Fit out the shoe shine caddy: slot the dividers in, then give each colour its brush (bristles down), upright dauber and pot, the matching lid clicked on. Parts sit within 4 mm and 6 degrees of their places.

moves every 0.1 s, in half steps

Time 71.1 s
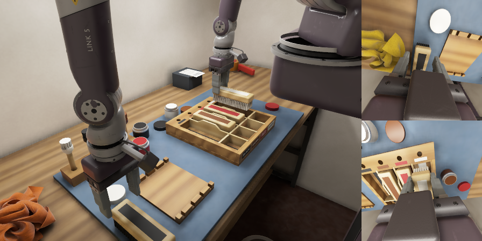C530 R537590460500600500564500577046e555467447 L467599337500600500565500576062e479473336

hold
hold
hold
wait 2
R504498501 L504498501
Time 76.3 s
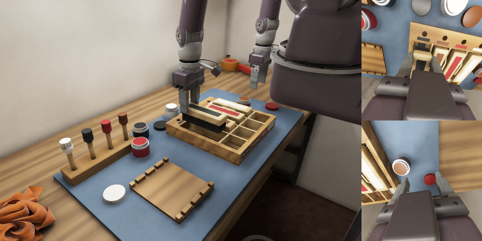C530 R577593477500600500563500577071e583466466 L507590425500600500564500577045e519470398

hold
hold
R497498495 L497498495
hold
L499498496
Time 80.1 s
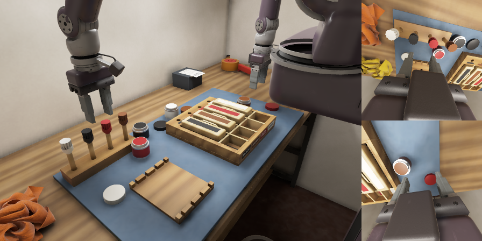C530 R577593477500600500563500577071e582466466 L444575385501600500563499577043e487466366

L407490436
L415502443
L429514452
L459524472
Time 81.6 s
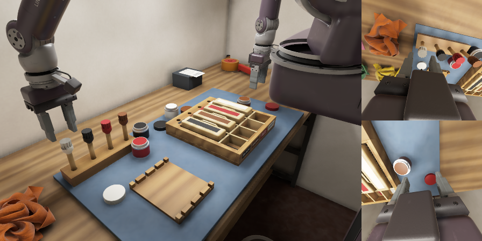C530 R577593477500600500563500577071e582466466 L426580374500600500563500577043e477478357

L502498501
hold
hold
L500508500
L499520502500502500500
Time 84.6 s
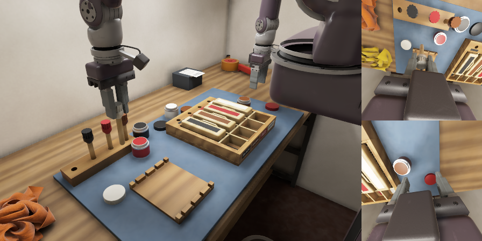C530 R577593477500600500563500577071e582466466 L461570379499600499564501577027e496453364

L572498589
L570500590
L569500592
L569500592
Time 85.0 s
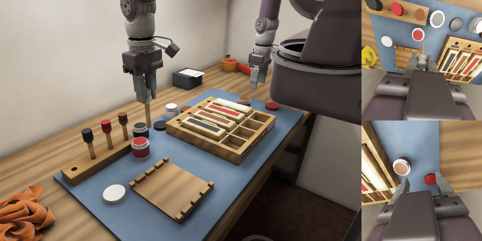C530 R577593477500600500563500577071e582466466 L478569401499600499564501577027e505453376

L570500590
L570500590
L569500592
L567502591
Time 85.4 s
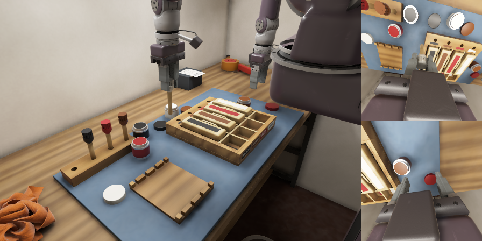C530 R577593477500600500563500577071e582466466 L493569421499600499564501577027e515455388

L568502589
L569500592
L569500592
L568500589
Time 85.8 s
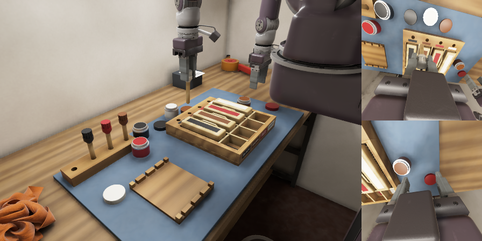C530 R577593477500600500563500577071e582466466 L506570439500600499564501577027e525461398

L568502589
L567502591
L567504587
L556524573
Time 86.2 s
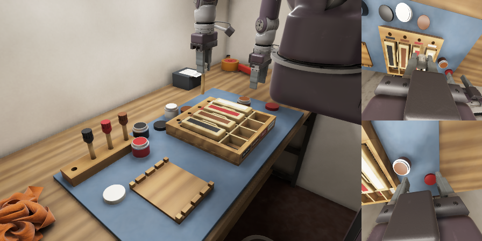C530 R577593477500600500563500577071e582466466 L522570461500600499564501577027e534472407

L542546553
L522546528
L508536507
L501520496
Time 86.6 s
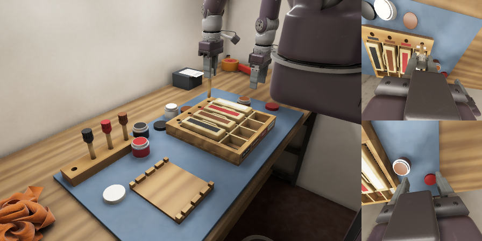C530 R577593477500600500563500577071e582466466 L528579469500600499564501577027e537484412

hold
hold
hold
hold
L501498498
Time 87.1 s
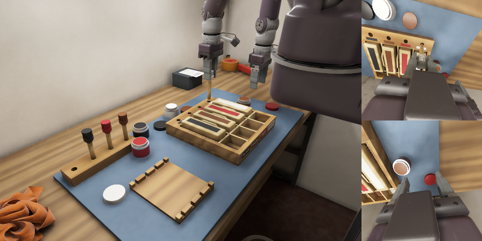C530 R577593477500600500563500577071e582466466 L528580469500600500564500577027e536484412

L501500498
L501506498
L500512500
L500514500502500501500
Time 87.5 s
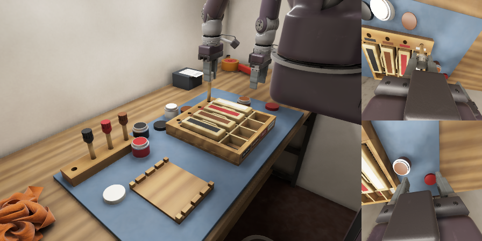C530 R577593477500600500563500577071e582466466 L528583469500600499564500577027e536486412

L501516496
L501510496
hold
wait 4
L499498496
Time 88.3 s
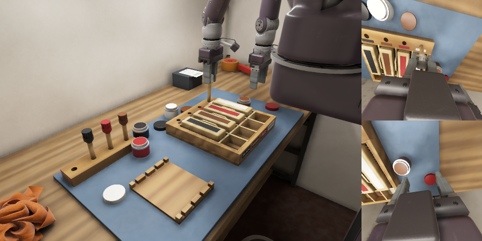C530 R577593477500600500563500577071e582466466 L528585469500600500564500577027e537488413

hold
hold
L499496497
hold
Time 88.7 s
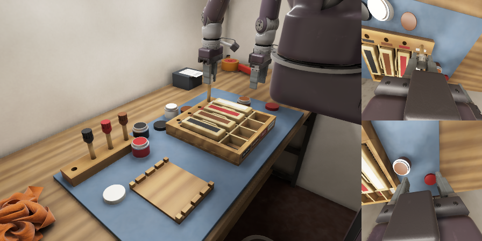C530 R577593477500600500563500577071e582466466 L528585469500600500564500577027e536488412

L499500497
L501506496
L501514496
L501520498
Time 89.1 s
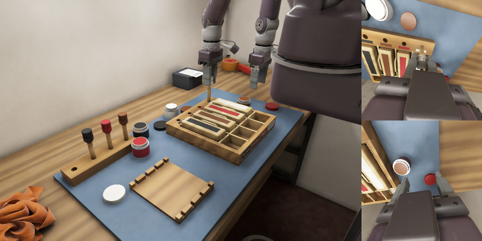C530 R577593477500600500563500577071e582466466 L528586469500600500564500577027e536489413

L499520497
L499518496
L501516496
L501508498
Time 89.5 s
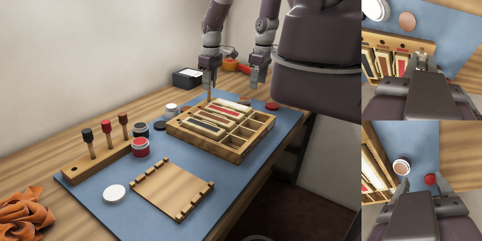C530 R577593477500600500563500577071e582466466 L528591469500600500564500577027e536493413

L501502498500500500511
hold
hold
hold
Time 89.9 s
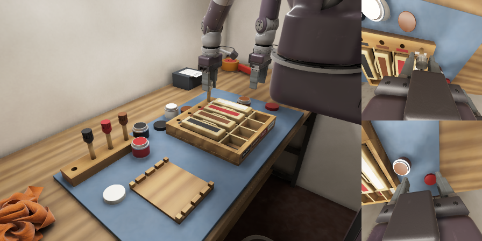C530 R577593477500600500563500577071e582466466 L528592469500600500564500577038e536494413

L499494496
L499482496
L501470496
L501458496
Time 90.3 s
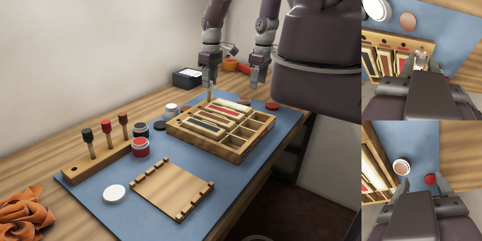C530 R577593477500600500563500577071e582466466 L528587469500600500564500577038e536491413

L499448496
L496436494
L487430489500500500505
L456446473
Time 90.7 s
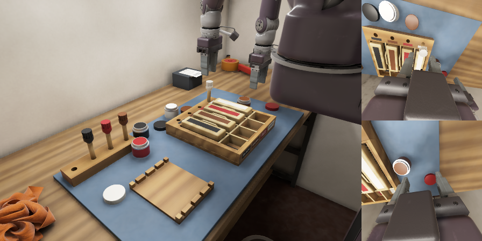C530 R577593477500600500563500577071e582466466 L525574468500600501564499577043e536479411

L426470455
L410488446
L407494445
L408498445
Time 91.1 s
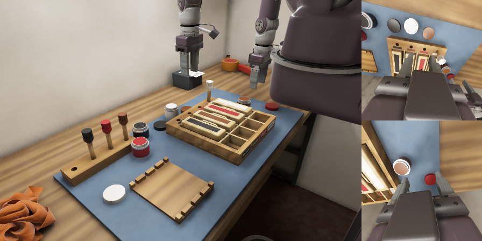C530 R577593477500600500563500577071e582466466 L505571457500600501564499577043e525472405

L411498444
L410498441
L410496439
L416496435
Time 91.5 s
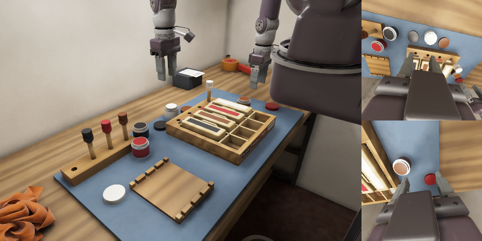C530 R577593477500600500563500577071e582466466 L486571445501600501564499577043e514470398

L420498430
L423498425
L429498420
L432496417
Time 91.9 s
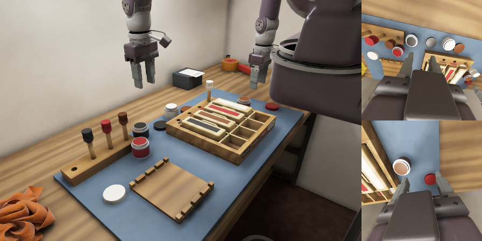C530 R577593477500600500563500577071e582466466 L469571428500600501564499577043e504467389

L435496414
L438498413
L437498415
L435498414
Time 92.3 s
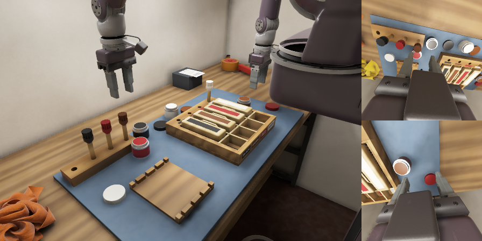C530 R577593477500600500563500577071e582466466 L455570410500600501564499577043e495465379

L439502417
L452524434
L469544454
L485544476
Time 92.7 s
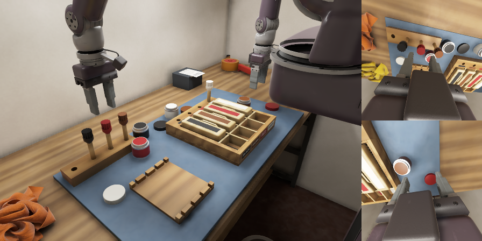C530 R577593477500600500563500577071e582466466 L446576398501600501564499577043e488469371

L496532492
L501516498
hold
hold
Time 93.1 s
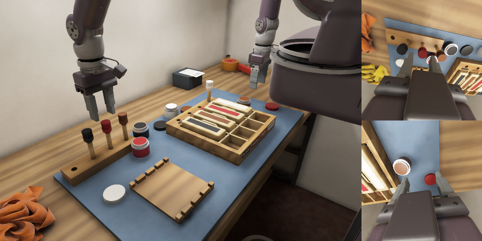C530 R577593477500600500563500577071e582466466 L445580397500600500564500577043e487473371

hold
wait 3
L502500501
hold
hold
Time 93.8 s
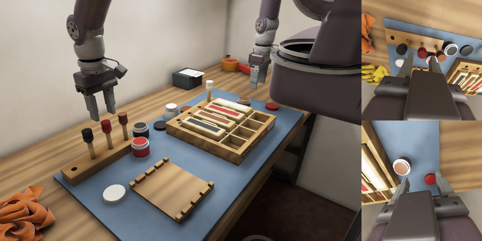C530 R577593477500600500563500577071e582466466 L445581397500600500564500577043e487473372

hold
L504506501500498500500
L506520502
L504538501
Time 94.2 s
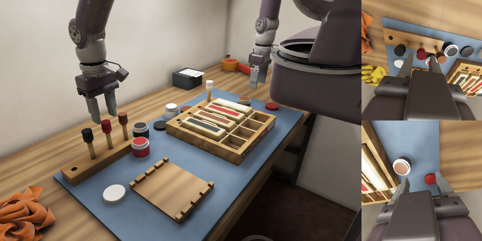C530 R577593477500600500563500577071e582466466 L445584398500600500563500578043e486475372

L503550499
L501542498
L501526498
L501510498
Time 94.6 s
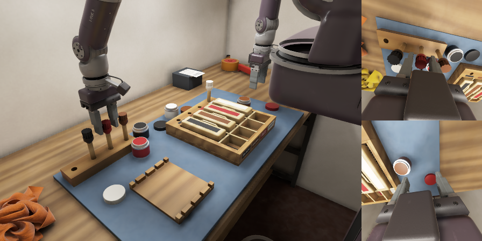C530 R577593477500600500563500577071e582466466 L445592398500600500563500577043e485482373

hold
hold
L503498499
L503498499500500500460
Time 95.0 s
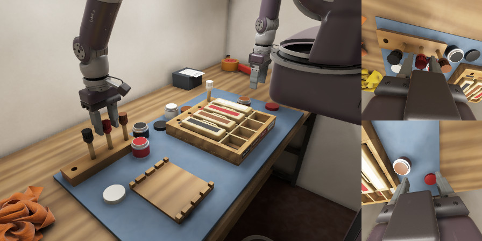C530 R577593477500600500563500577071e582466466 L446592398500600500563500577041e485482373

L501498498500500500460
L501498498500500500473
hold
L503496499
L503484499
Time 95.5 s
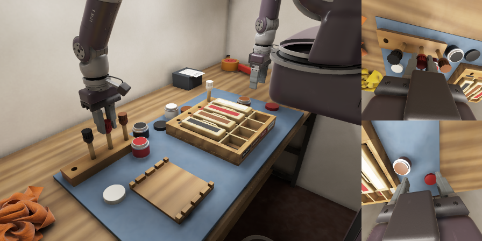C530 R577593477500600500563500577071e582466466 L446592398500600500563500578027e485482373

L501468498
L501452498
L509444499
L542446501
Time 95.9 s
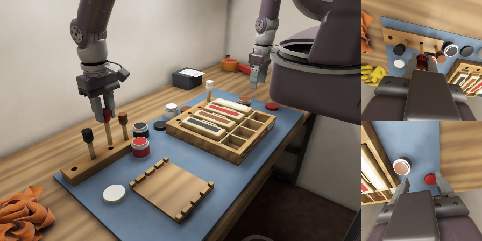C530 R577593477500600500563500577071e582466466 L446583398500600500563500578027e487474372

L578454504
Re501500498 L599470517e546440521
L605486532
L597496550
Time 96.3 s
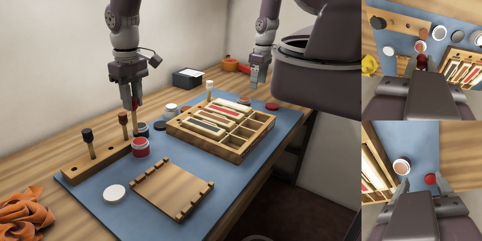C530 R577593477500600500563500577071e582466466 L468576403499600500563501578027e497461376

L590500565
L582500577
L576500583
L574500585
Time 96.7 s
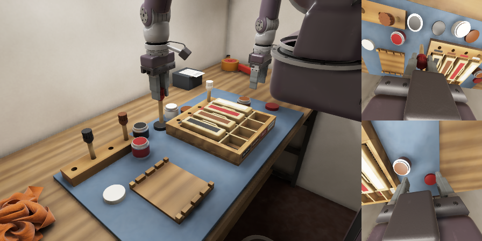C530 R577593477500600500563500577071e582466466 L484576418500600499563501578027e508461387

L574502585
L574502585
L574500585
L574500585
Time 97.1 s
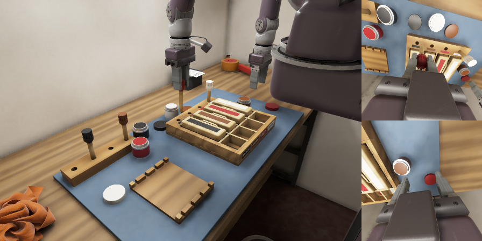C530 R577593477500600500563500577071e582466466 L502577439500600499563501578027e519465397

L574502585
L569502579
L561504572
L540514546
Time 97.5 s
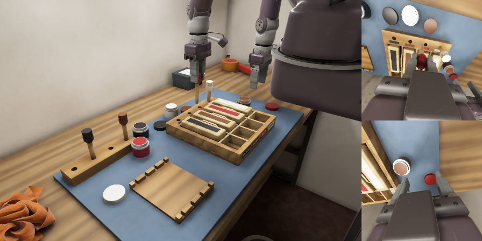C530 R577593477500600500563500577071e582466466 L516578456500600499563501577027e528472406

L519520521
L507514504
hold
hold
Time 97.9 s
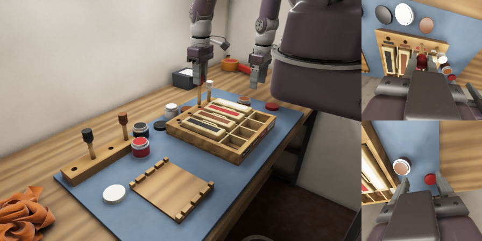C530 R577593477500600500563500577071e582466466 L517580457500600500563500577027e530476408

hold
hold
L501504496
L503512497
L503516497
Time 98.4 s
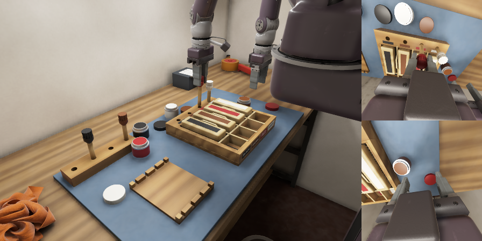C530 R577593477500600500563500577071e582466466 L518582457500600500563500577027e530477408

L501516498
L501510498
hold
hold
hold
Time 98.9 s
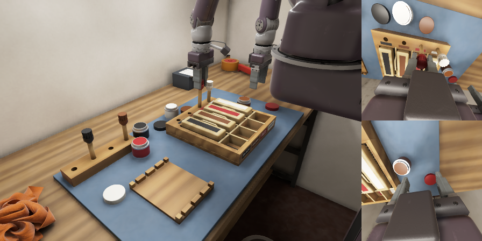C530 R577593477500600500563500577071e582466466 L518585457500600500563500577027e530479408

hold
L499498496
hold
L499496496
hold
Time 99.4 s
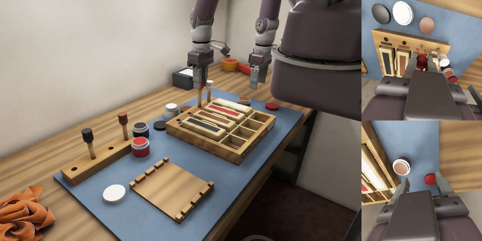C530 R577593477500600500563500577071e582466466 L518584457500600500563500577027e530478408

hold
hold
L501508498
L501516496
L501518496
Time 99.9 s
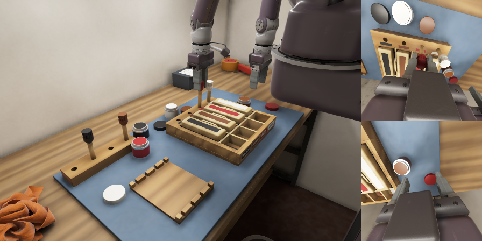C530 R577593477500600500563500577071e582466466 L518586457500600500563500577027e530480409

L499520497
L499520497
L501516498
L501508496
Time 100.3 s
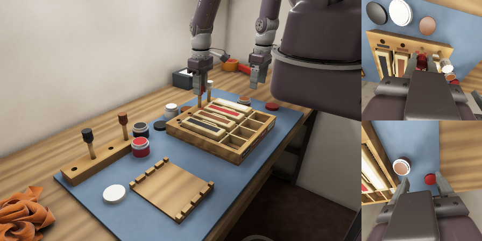C530 R577593477500600500563500577071e582466466 L518591457500600500563500578027e529484409

L501502496500500500511
hold
hold
hold
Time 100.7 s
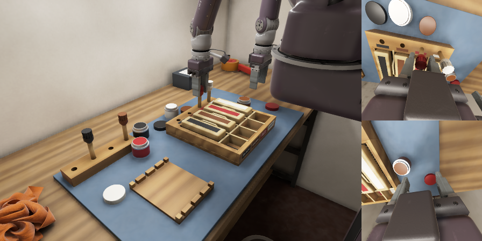C530 R577593477500600500563500577071e582466466 L518591457500600499563500578038e529484409

L501496498
L501484498
L499468496
L499456496
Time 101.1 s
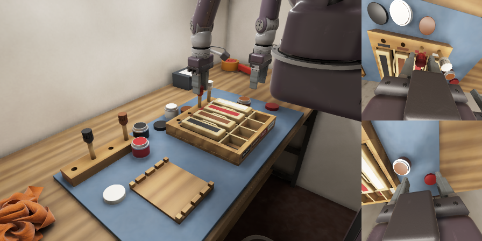C530 R577593477500600500563500577071e582466466 L518588457500600500563500578038e530481409

L499448496
L494434492
L482426484500500500505
L455448462
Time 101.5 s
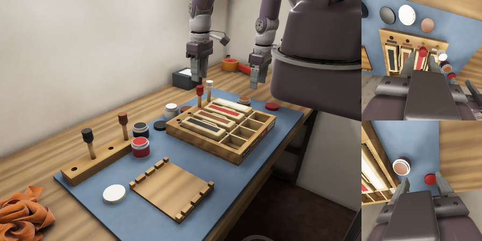C530 R577593477500600500563500577071e582466466 L516574456500600500563500578043e529470405

L431476442
L416490435
L415494432
L417496433
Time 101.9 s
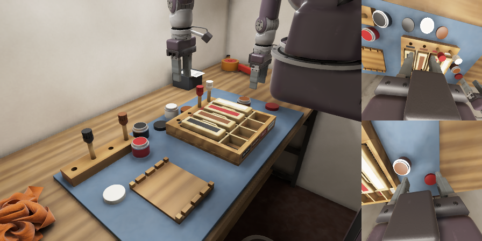C530 R577593477500600500563500577071e582466466 L499571443500600501563499577043e519464398

L417498431
L417496431
L415496431
L415496431
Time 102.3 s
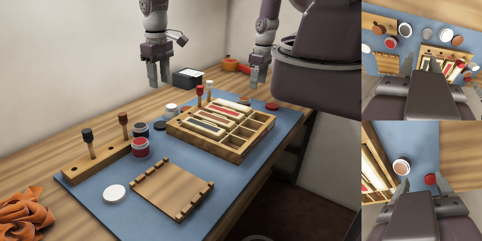C530 R577593477500600500563500577071e582466466 L480571428501600500563499577043e508462390

L415498431
L415498432499502502500
L418502436
L435522447
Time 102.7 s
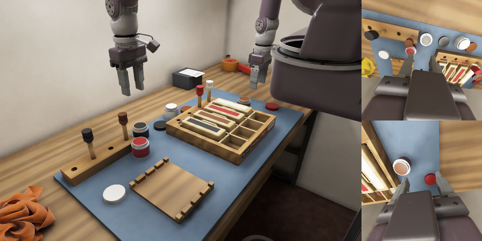C530 R577593477500600500563500577071e582466466 L464570416501600501564499577043e498463381

L455544462
L477544480
L492534491
L501518498
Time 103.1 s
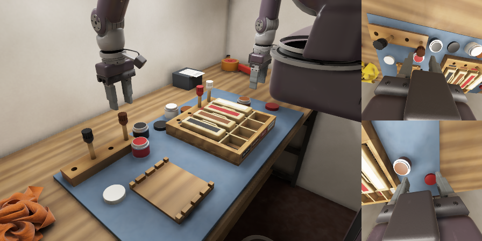C530 R577593477500600500563500577071e582466466 L455579409501600500564500577043e492471379

hold
hold
hold
hold
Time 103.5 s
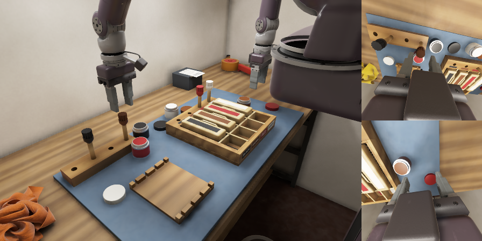C530 R577593477500600500563500577071e582466466 L456580409500600500564500577043e492471380

L497508495
L498522493
L499540496
L499550497
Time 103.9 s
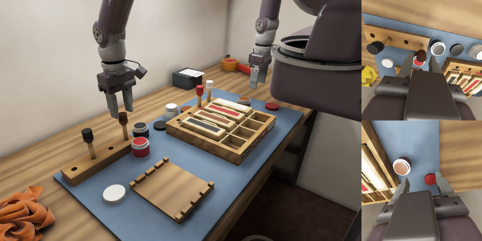C530 R577593477500600500563500577071e582466466 L455587409500600500564500577043e491475380

L501542498
L501528498
L501512498
hold
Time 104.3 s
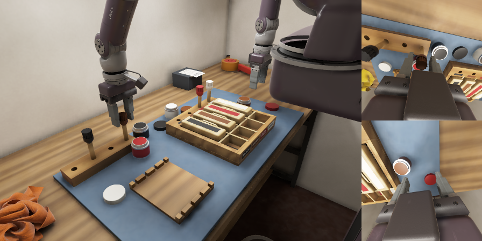C530 R577593477500600500563500577071e582466466 L455592409500600500564500577043e490481381

hold
hold
L501500498500500500460
L501500498500500500460
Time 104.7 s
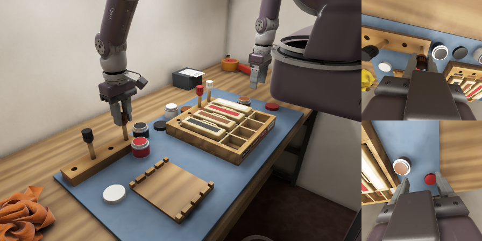C530 R577593477500600500563500577071e582466466 L455592409500600500564500577027e490481381

L503498499500500500473
hold
L501496498
L501484498
L501470498
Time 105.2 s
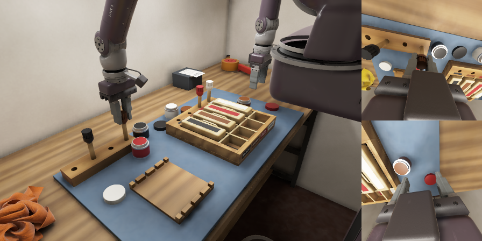C530 R577593477500600500563500577071e582466466 L455591409500600500564500577027e490480381

L501456498
L504446499
L522438511
L540438526
